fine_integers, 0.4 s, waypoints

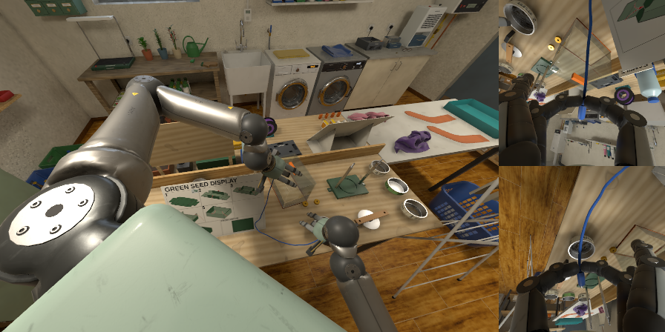R 430 -87 187, 32 -3 -95, 28 96 6, 0, tips 0 -13 129, 23 80 144, 0 5 131, -23 80 144. L 513 157 320, 57 -11 -82, 7 99 -9, 0, tips 0 12 129, 23 -78 145, 0 -6 131, -23 -78 145. Base. Camera 119 42 837, 53 34 -78, 53 -85 0
43048,-8703,18697,4068,27888,246,46,0,-1267,12889,2303,8002,14417,0,549,13148,-2303,8018,14406,51322,15732,32048,541,25310,-1407,47,0,1211,12899,2303,-7828,14465,0,-606,13105,-2303,-7811,14453,0,0,0

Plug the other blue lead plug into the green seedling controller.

47628,-14091,24697,2387,26474,-90,0,0,-924,12730,2303,8618,14103,0,-93,12776,-2303,8518,14106,51270,15629,32059,542,25310,-1394,48,0,715,12607,2303,-7837,14457,0,181,12618,-2303,-7821,14446,66,-15,1
